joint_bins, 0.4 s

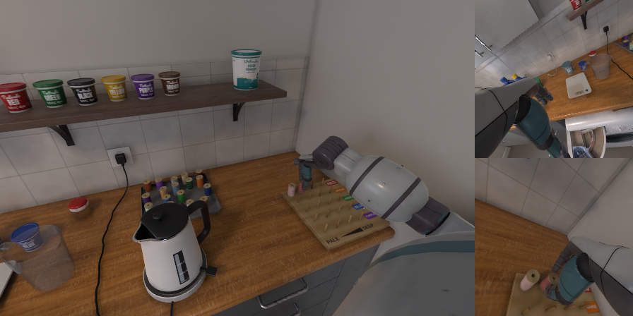R joints -11 58 30 107 35 -71 44, 506 -729 72, 6 -4 -100, 75 -66 7, 18, tips 22 31 153, 23 84 155, 9 55 83. L joints 9 66 34 134 72 -98 29, 447 454 326, 0 0 -100, -100 0 0, 119, tips 21 14 152, 30 -130 154, 6 -130 154. Torso joints 553. Base. Head -39 32. Camera 119 -58 631, 66 -54 -52, -64 -77 0

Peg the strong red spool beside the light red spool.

139 140 114 141 140 125 128 40 128 128 128 128 128 128 128 128 131 128 129 128 128 128 128 128 255 128 128 128 128 128 128 128 128 128 128 128 128 128 128 128
